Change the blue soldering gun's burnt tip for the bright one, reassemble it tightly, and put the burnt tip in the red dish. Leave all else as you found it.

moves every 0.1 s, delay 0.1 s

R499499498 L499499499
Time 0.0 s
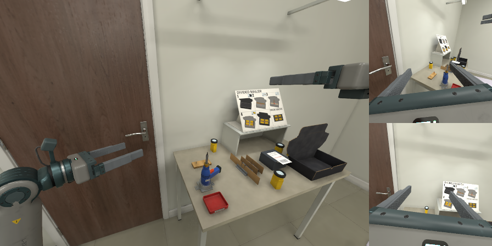C524 R583511358475513596597502525128e655566284 L450572352567512573574479436128e395642274

R499497498 L499497499
R499492498e500494500 L499493498e500494500
R499485498e500487500 L499486498e501487499
R499478498e500480501 L499478498e501480499
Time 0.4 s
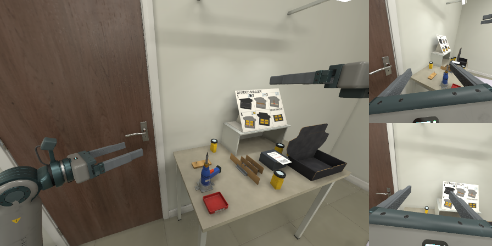C524 R583511358475513596597502525128e655566284 L450571352567512573574479436128e395642274

R499472498e500474500 L500472498e500474501
R499467498e501468498 L500467499e499469505
R499468499e501468498 L499468499e499470504
R499471498e500472499 L499471499e500472502
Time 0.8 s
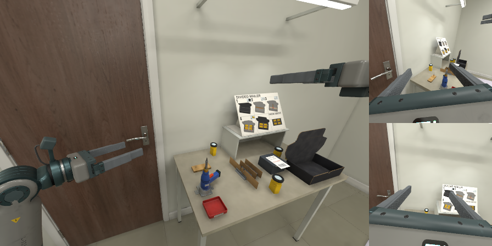C524 R583510358475513596597502525128e655564283 L450570352567512573574479436128e394641275

R499471498e500473500 L499472498e500473501
R499472498e500475501 L499474498e500475499
R499473498e500475500 L499474498e500475499
R499474498e500476500 L499474499e501475499
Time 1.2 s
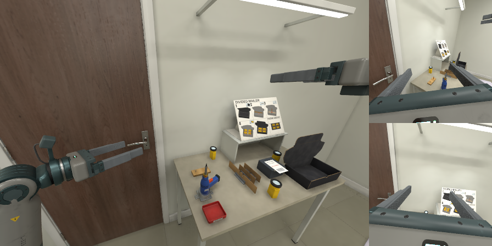C524 R583509358475513596597502525128e655564283 L450570352567512573574479436128e394641275

R499472498e500474500 L499472499e501474500
R499471498e500473500 L500472499e501473500
R499471498e500472500 L499471498e500473500
R499472498e500473500 L499472498e500473500
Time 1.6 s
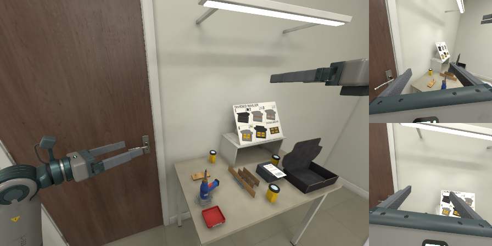C524 R583510358475513596597502525128e655564283 L450570352567512573574479436128e394641275

R499472498e500474500 L499472498e500474500
R499475498e500477501 L499476498e501476498
R499480498e499483502 L499481499e503480495
R499488498 L499488499e503488495
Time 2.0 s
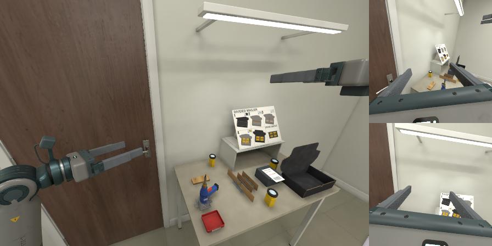C524 R583510358475513596597502525128e655565284 L450571352567512573574479436128e395641274

Le502495498
hold
R499498499
hold
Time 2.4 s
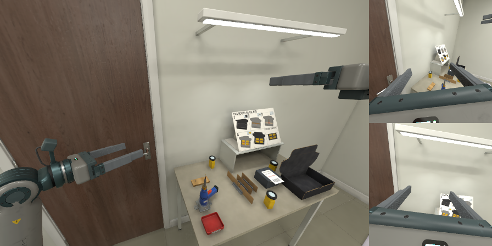C524 R583511358475513596597502525128e655566284 L450572352567512573574479436128e395642274

hold
hold
B501499495
B505496484
B510492468
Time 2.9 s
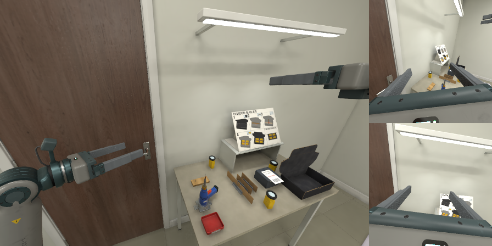C524 R583511358475513596597502525128e655566284 L450572352567512573574479436128e395642274

B514489454
L503500501 B517486443
B519484435
B519483432
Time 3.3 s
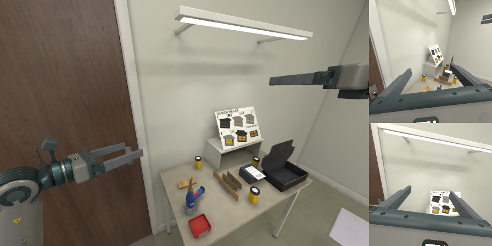C524 R583511359475513596597502525128e657566281 L450572352567512573574479436128e398642278

B519483432
B518484437
B516486445
B512489457
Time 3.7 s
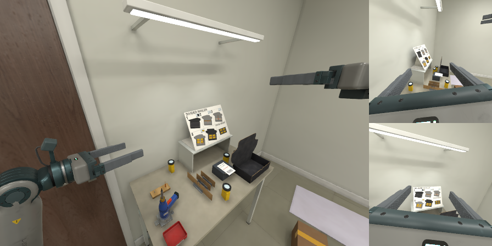C524 R583511358475513596597503525128e656566282 L450572352567513573574479436128e396642276

B508493471
B504498487
hold
hold
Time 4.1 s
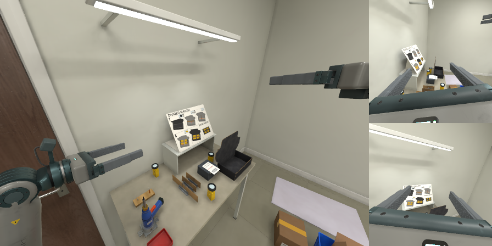C524 R583511358475513596597503525128e654565283 L449572352567513573574479436128e394642273

hold
hold
hold
hold
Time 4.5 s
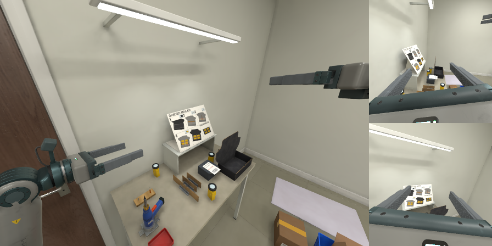C524 R583511358475513596597502525128e655566284 L450572352567512573574479436128e395642274

hold
hold
R495506505500499500500 L502505499499502503500
R492515513501497500500 L507511500498503506500
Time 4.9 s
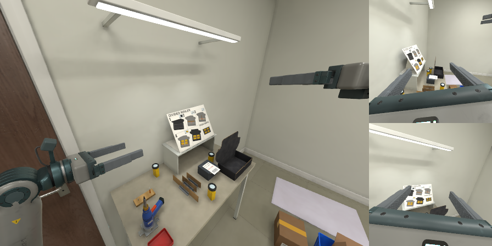C524 R583511358475513596597502525128e655566284 L450572352567512573574479436128e395642274

R487528524501495499500 L513519502497506509500
R482536531501493499500 L516525502496507512500
R477542534501492498500 L518529502495509515500
R474544535501491498500 L518532501495510517500
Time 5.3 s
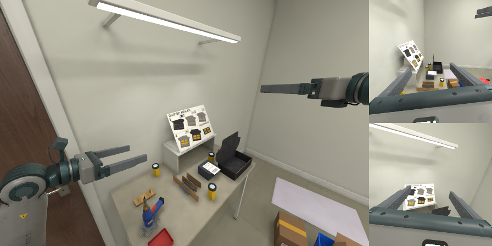C524 R579521368469512594595501531128e653577286 L454579353570523568571485432128e392639275

R471546533501490498500 L517533500495510517500
R470547532500490498500 L515534500494510517500
R467548529500490498500e497517499 L514532499494510517500e497486514
R465549527500490498500e498508500 L513532498494510517500
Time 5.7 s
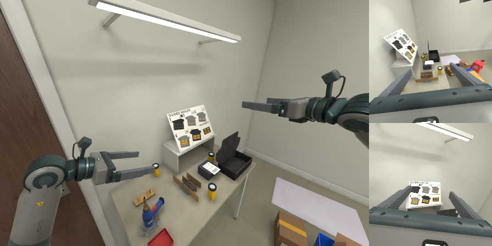C524 R570536379460513591592499540128e652584287 L460589354571539559566494425128e390636278

R461549523500489498500e500501501 L511531496494510517500
R459549518499489498500 L509530494494510517500
R457547513498488497500 L506529494494510517500
R455546508498488497500 L503527494495510517500
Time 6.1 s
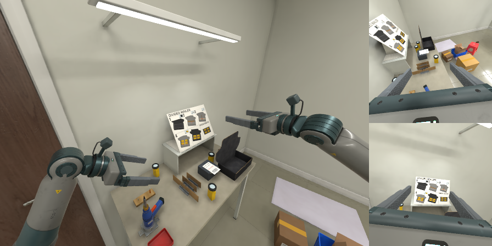C524 R557553388450514585586497551128e651585287 L464600353567557547557501418128e389631282

R453545503498488496500 L501526494495510517500e492478512
R452546499497488496500 L499525494495510517500e486472512
R450546494497488495500 L496524495494510517500e482467512
R449546489496487495500 L494523496494510517500e481464513
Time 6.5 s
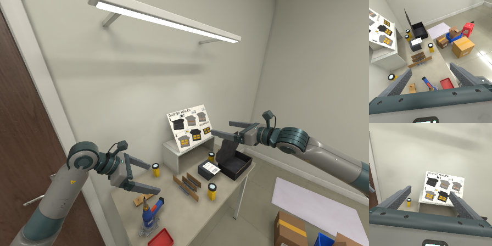C524 R540572391438520576577495564128e646589296 L466611351557575534544507410128e385621288

R449545483497487495500 L492521497494510517500e483462514
R449543478496487494500 L490519497494510517491e487461515
R450542474496487494500 L489517498494510517500e490461515
R451541471496487493491 L487515499495510517482e492460515
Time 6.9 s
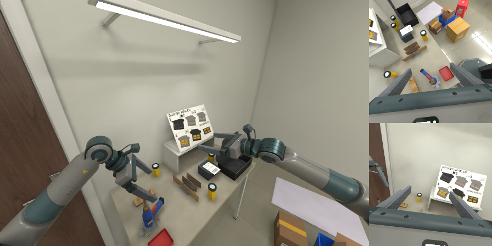C524 R522588385429527565566493575128e638600303 L463619351544587521531508405119e380607292

R452542469495486493500 L486513500495510517500e495460516
R453542467495486492484 L484511500494510517480e498459516
R454542467495485492500 L483509501494510517500e501459516
R455543466494485491482 L482507502494510517479e502458515
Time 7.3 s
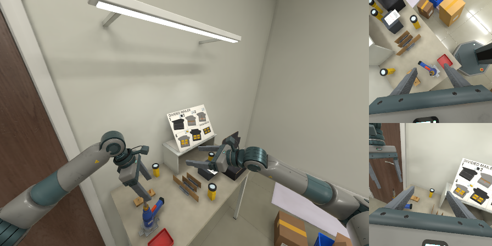C524 R506603375422537551552493585107e630608309 L458624351526596511517506402085e379593298

R456544467494484490500 L481508502495510517500e505460515
R457544466494484490479 L480510503495510516491e506463513
R458545466494484489500 L483521503496509514500e506471510
R459545466494484489480 L487532502497506510500e505485506
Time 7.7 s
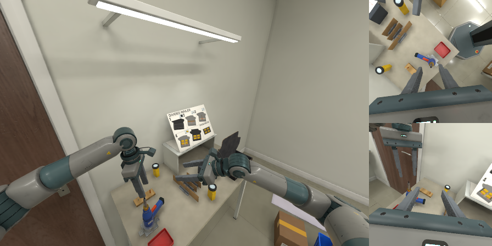C524 R490619364419549533534494594068e619614317 L452628352508600502504502400055e381580302

R461543467494484489500 L492539500498503506500e504503502
R464539470494485490492 L496539499e502513499
R473530476495488492500 L498531499500501501500e502517498
R482520483497492494500 L499521498e501513498
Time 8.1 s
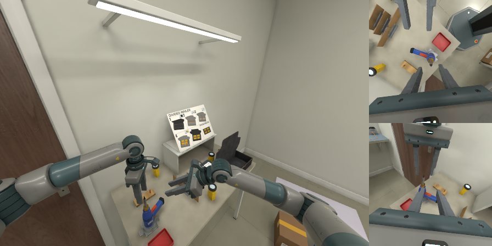C524 R477634354421560514516498599040e607619323 L450641353500600500500500400055e382582303

R490511490499495496500 L500512498
R495506493499497498500 L501507498
R498503496
L500501499
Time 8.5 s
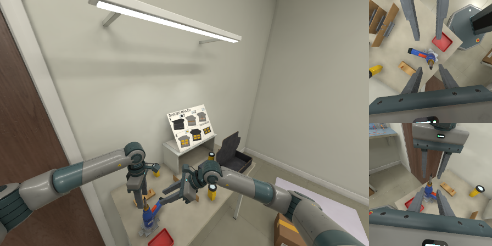C524 R473638351424564508510500600040e603620325 L450646353500600500499500400055e382584302

hold
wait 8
R499498498 L499498498
hold
hold
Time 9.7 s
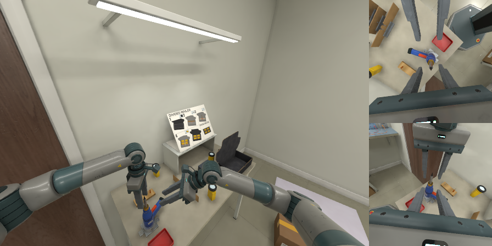C524 R473638350424564507509500600040e603620325 L450646353500600500499500400055e382584302

R499499498 L500499498
L500499498
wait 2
L501506498500521500496
L502513498500543500492
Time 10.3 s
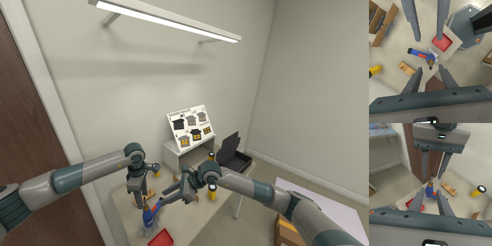C524 R473638350424564507509500600040e603620325 L450646353500600500494500400051e382584302

L504517498500559500500
L504518498500564500495
L504516498500565500500
L503515497500565500496
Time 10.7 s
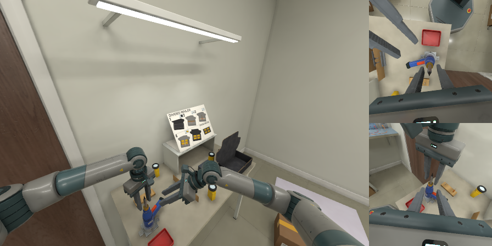C524 R473638350424564507509500600040e603620325 L451653352500600500428500430042e383585302

L502512498500565499500
L502510498500565499495
L501506498500565500500
L501504498500561500500
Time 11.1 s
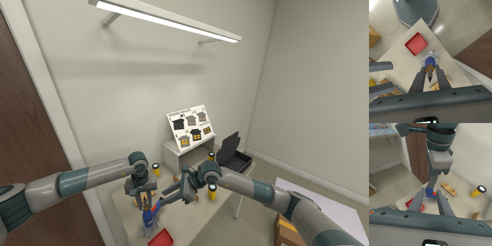C524 R473638350424564507509500600040e603620325 L452657352500600500400500501033e383584303

L500501499500543500500
L500500499500522500500
hold
hold
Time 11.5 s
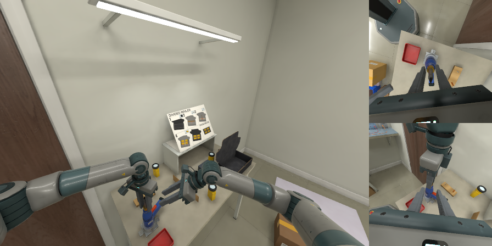C524 R473638350424564507509500600040e603620325 L452657352500600499408500538033e383583303

hold
L500499499500500500481
hold
hold
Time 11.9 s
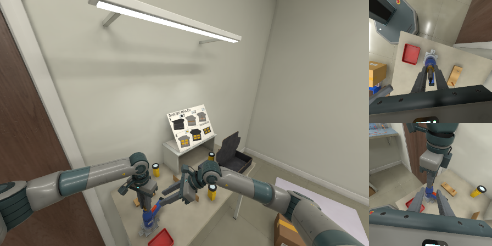C524 R473638350424564507509500600040e603620325 L452657352500600500408500538024e383583303

hold
L500499498500497500500
L500499498500478500500
L500499498501457500500
L500499498501441500500
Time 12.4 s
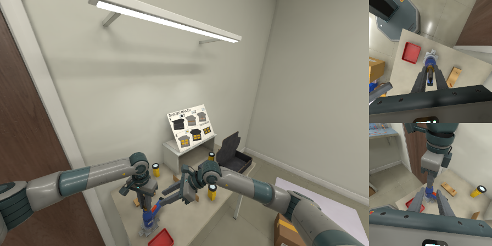C524 R473638350424564507509500600040e603620325 L452657352500600500402500517024e383584303

L500499498500436500500
L500499498500435500500
L500499498500434500500
L500499498500434500500
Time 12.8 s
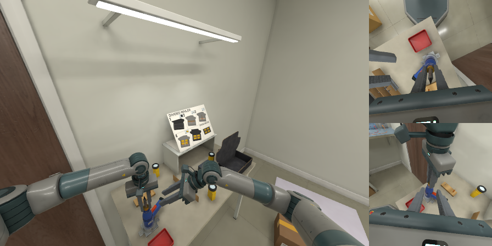C524 R473638350424564507509500600040e603620325 L452657352500600500418500443024e383587302

L500499498500434500500
L500499498500434500500
L499499498500434500500
L499499498500434500500
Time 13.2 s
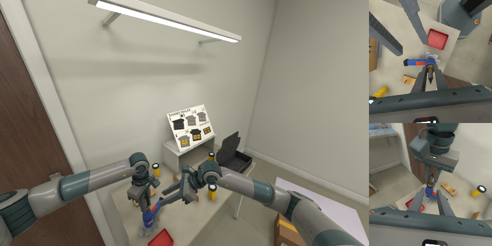C524 R473638350424564507509500600040e603620325 L452657352500600500483499401024e384590302

L499499498501434500500
L499499498501434500500
L499499498501434500500
L499499498500435500500
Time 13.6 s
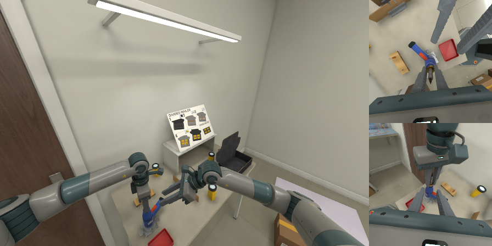C524 R473638350424564507509500600040e603620324 L452657352500600500559500419024e384594301

L499499497500435500500
L500499497500434500500e506518497
L500499497500434500500
L500499497500434500500
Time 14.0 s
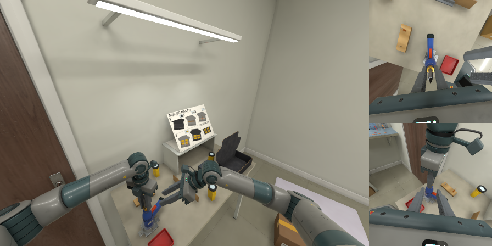C524 R473638350424564507509500600040e603620324 L452657352500600500599500485024e386600299

L500499497500434500500
L500499497500434500500
L500499497500434500500
L500499497500435500500
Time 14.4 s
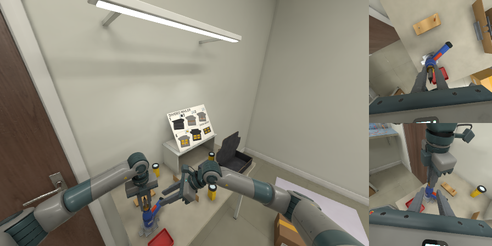C524 R473638350424564507509500600040e603620325 L452657352500600500580500561024e388605298

L500499497500435500500
L500499497500434500500
L501499497500438499500
L501499498500456499500
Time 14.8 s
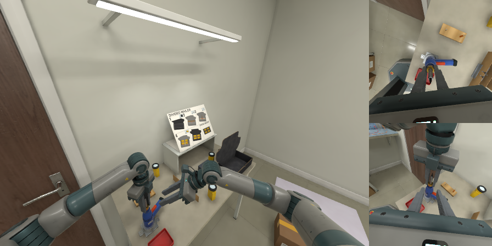C524 R473638350424564507509500600040e603620325 L452657352499600500514500599024e391612297

hold
hold
hold
L501499498500500500500
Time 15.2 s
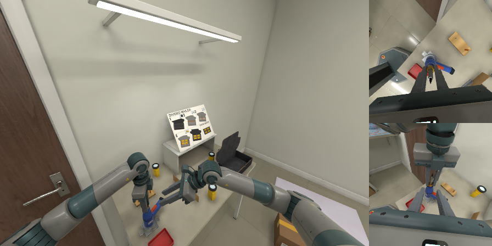C524 R473638350424564507509500600040e603620325 L452657352500600500494500600024e392613297

hold
hold
L500499499500500500500
hold
hold
hold
L500499499500500500500
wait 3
L500499499500500500510
L500499499500500500509
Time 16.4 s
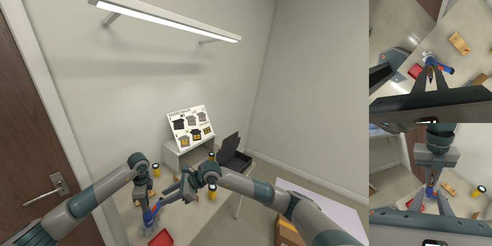C524 R473638350424564507509500600040e603620325 L452657352500600500493500600029e392613297

hold
hold
L499499498500506500500e497494502
L500499498500526500500e485470507
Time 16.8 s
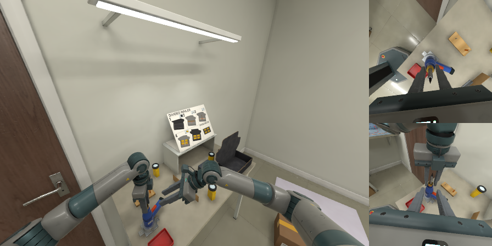C524 R473638350423564507509500600040e603620325 L452657352499600500495500600033e392613297

L500499498500547500500e477450511
L499498498500560499500e480451511
L499499498500565499500
L500499498500567499500
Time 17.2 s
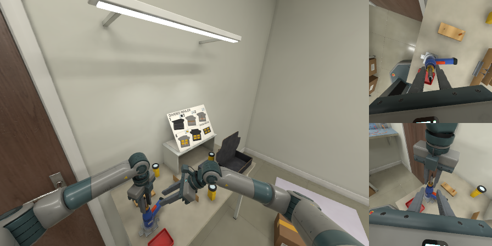C524 R473638350424564507509500600040e603620325 L452657352499600500555500584033e386598300

L500498499500567499500
L500499499500567500500
L499499499500567500500
L499499498500567500500
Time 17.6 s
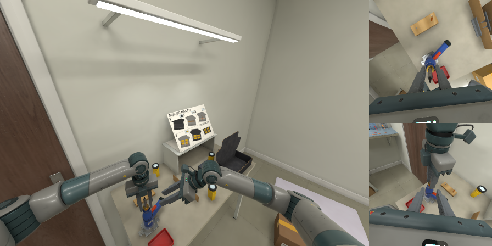C524 R473638350424564507509500600040e603620325 L453657352500600500596500528033e384594301

L499499499500567500500
L500499499500567500500
L500499499500567500500
L500498498500567500500
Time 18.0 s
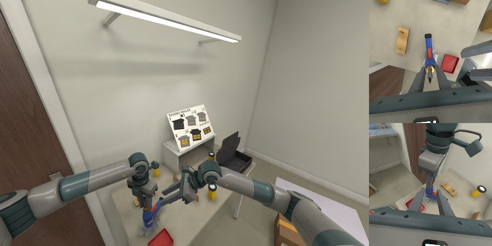C524 R473638350424564507509500600040e603620325 L452657352500600500581500441033e384589302

L500499498500567500500
L500499499500567500500
L499499499500567500500
L499499499499566500500
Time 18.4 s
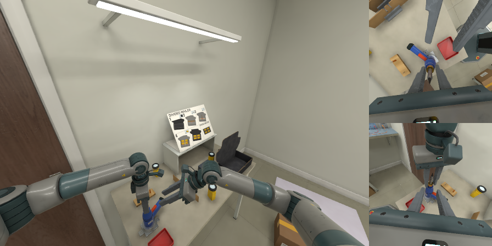C524 R473638350424564507509500600040e603620325 L452657352500600500513501401033e383585303

L499499498499566500500
L500498499500567500500
L500499499500567499500
L500499499500567500500
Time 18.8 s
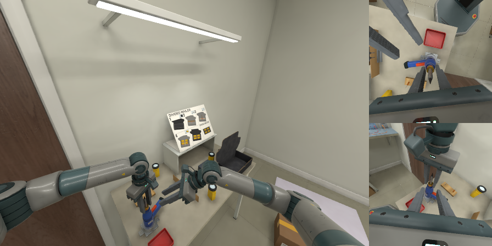C524 R473638350424564507509500600040e603620325 L452657352500600500437500422033e383582303

L499499499500567500500
L500499499500567500500
L500499499500567500500
L500499498500567500500
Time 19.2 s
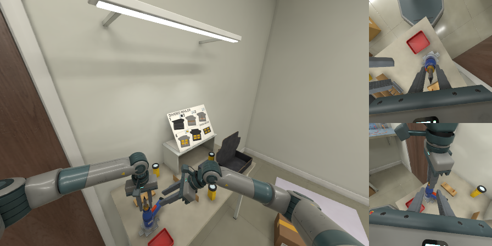C524 R473638350424564507509500600040e603620325 L452657352500600500400500491033e383579304

L499499498500562500500
L499499499500542500500
L499499499500521500500
hold
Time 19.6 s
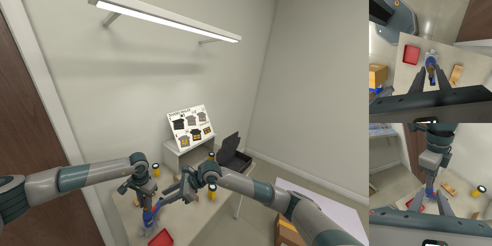C524 R473638350424564507509500600040e603620325 L452657352500600500411500546033e383578304

L500499499500501500481
hold
hold
hold
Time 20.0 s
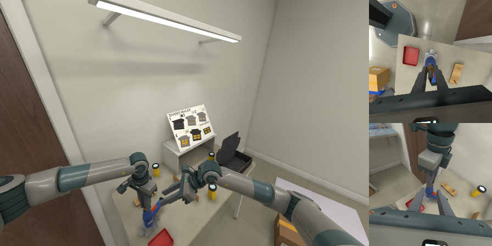C524 R473638350424564507509500600040e603620325 L452657352500600500412500547024e383578304

L500499498500495500500
L500499498500476500500
L500499498500454500500
L500499498500440500500
L500499498500435500500
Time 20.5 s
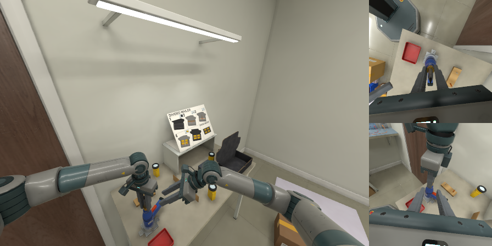C524 R473638350424564507509500600040e603620325 L452657352500600500401500515024e383579304

L500499498500434500500
L500499498500433500500
L500499498500433500500
L500499498500433500500
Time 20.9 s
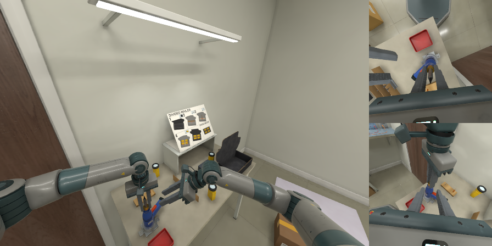C524 R473638350424564507509500600040e603620325 L452657352500600500420500439024e383582303

L500499498500433500500
L500499498500433500500e502506500
L500499498500433500500
L500499498500433500500
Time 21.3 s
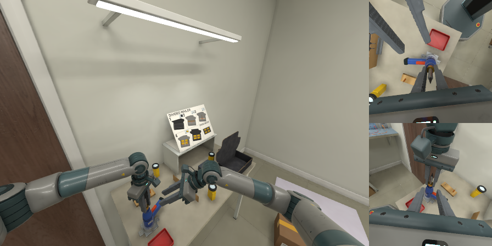C524 R473638350424564507509500600040e603620325 L452657352500600500489500401024e383584303

L500499498500433500500
L500499498500433500500
L500499498500433500500
L500499497500433500500
